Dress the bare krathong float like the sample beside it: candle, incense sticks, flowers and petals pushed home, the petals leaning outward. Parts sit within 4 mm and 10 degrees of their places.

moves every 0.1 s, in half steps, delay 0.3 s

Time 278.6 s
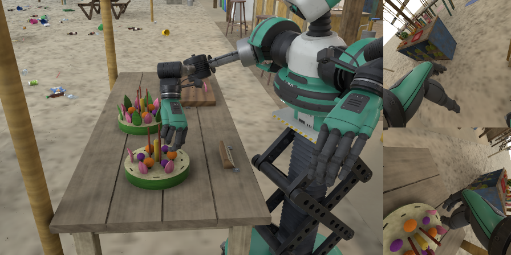C527 R481622464470595506543519412018t515530625i524564626m507563625r490540566l478540558e503593558 L562584376500600500573500569096t515512623i521394624m504394625r487393622l472396602e663557393

R462466565500536500500
R462476565500538500500t500499500
R462484565500538500500
R462488565500536500500
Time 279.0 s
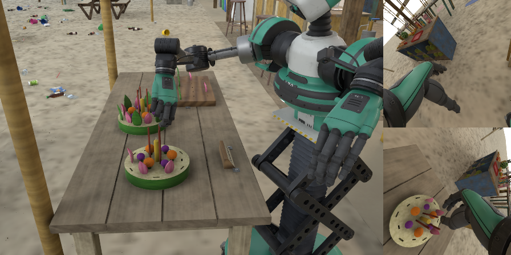C527 R474608476472595512522518404020t515529625i524564626m507565625r490540566l479539559e503586566 L562583377500600500573500569096t515512623i521394624m504394625r487393622l472396602e663557393

R464492563502534502500
R466494557502532502500
R477496539500522500500
hold
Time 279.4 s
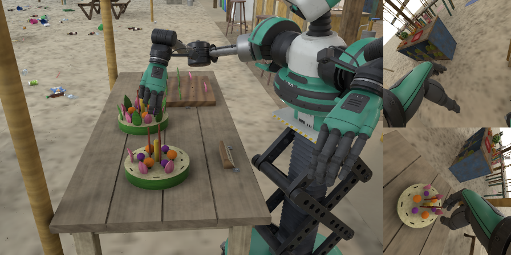C527 R466605491477595519495518402021t515529625i524565626m507565625r490540566l479539559e505584576 L562584377500600500573500569096t515512623i521394624m504394625r487393622l472396602e663557393

hold
hold
R500500500
hold
